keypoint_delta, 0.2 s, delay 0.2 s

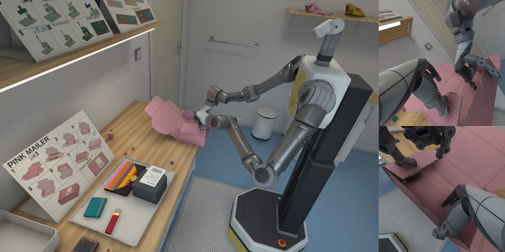R 166 818 1249, 33 93 -17, -94 33 -4, 44, tips 12 10 134, 15 92 138, 7 49 69, -11 46 61. L 101 737 1156, -28 87 41, 48 50 -72, 26, tips 15 -22 122, 16 -81 124, 7 -47 80, -11 -43 71. Base. Camera 851, 4 55 83, 100 -7 0

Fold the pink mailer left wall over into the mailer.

R499515499507494500518497500t499503500i501506499m500500500r500500500 L501485430502501497497497504t500502500i500500500m500499500r500500499 B500500500
